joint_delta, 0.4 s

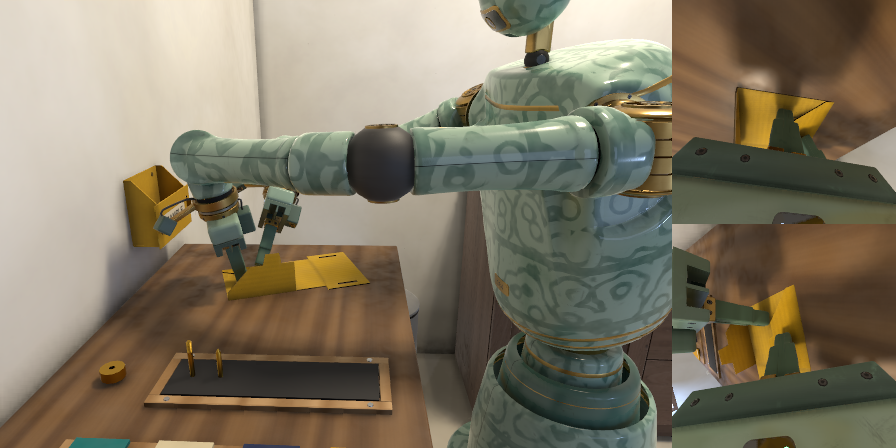R joints 80 32 -66 99 -128 71 35, 600 -26 21, 28 60 -75, 17 -80 -57, 0. L joints 105 1 -94 42 -109 108 16, 632 24 16, -19 -15 -97, 19 -98 11, 0. Torso joints 173. Base. Camera 547 771 348, -9 -94 -32, -99 10 -1

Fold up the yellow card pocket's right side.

R578498459526446583526500 L494498499497499496500501 B500500500
